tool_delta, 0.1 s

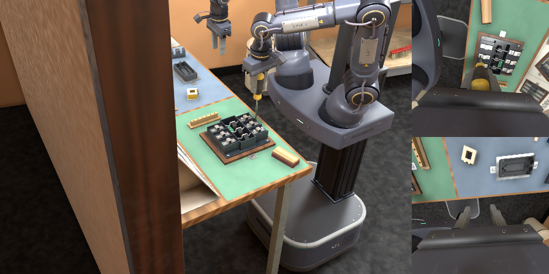R 46 887 1599, 0 100 0, -48 0 88, 45. L 171 854 1276, 0 100 0, -81 1 -59, 29. Base. Camera 1915, 0 64 77, 100 0 0

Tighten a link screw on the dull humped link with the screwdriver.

R500500500 L500499503500500542471 B500500500
